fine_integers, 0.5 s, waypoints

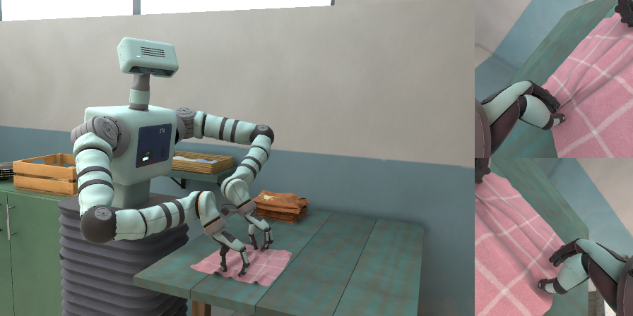R 466 -150 815, -1 -1 -100, 100 2 -1, 36, tips 13 15 104, 17 64 106, 4 64 106. L 464 53 812, -1 0 -100, -100 -2 1, 10, tips 13 -29 104, 17 -51 105, 4 -51 105. Base. Camera 944 -1212 1324, -40 90 -16, 91 41 3
46628,-14983,81505,-21971,-22436,142,3643,1272,1457,10444,1739,6357,10559,370,6362,10554,46359,5299,81207,22447,-21898,-105,970,1326,-2898,10405,1749,-5121,10459,376,-5134,10480,0,0,0

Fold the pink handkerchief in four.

46640,-14996,80889,-21965,-22431,11,3010,1274,1955,10436,1751,5875,10544,375,5969,10498,46306,5302,80983,22423,-21890,-127,1144,1334,-2801,10434,1757,-5257,10533,376,-5179,10537,1,20,0
